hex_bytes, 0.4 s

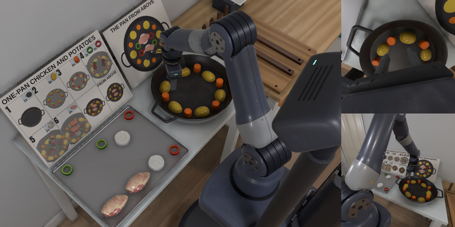R 14 1119 902, -1 100 1, -24 -1 97, 51. Base. Camera 2072, 1 83 56, 100 -1 0

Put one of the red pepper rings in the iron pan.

8EA36B7FB806800792897800800800
